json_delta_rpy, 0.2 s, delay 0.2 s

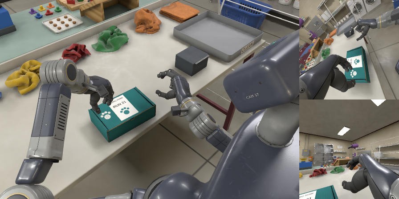R 468 -131 948, 91 9 -41, 38 -62 69, 43, tips 15 18 124, 24 76 125, 7 76 125, -10 40 66, -21 39 59. L 497 104 974, 1 0 -100, -34 94 0, 31, tips 15 -24 125, 24 -69 125, 6 -70 125, -10 -40 66, -22 -39 60. Base. Camera -29 382 1555, 53 -49 -69, -68 -73 0

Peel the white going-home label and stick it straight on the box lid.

{"right": {"position": {"x": 0.5, "y": -0.3, "z": -0.3}}, "left": {"position": {"x": 0.5, "y": -0.3, "z": -0.2}, "grip": 0.34}}
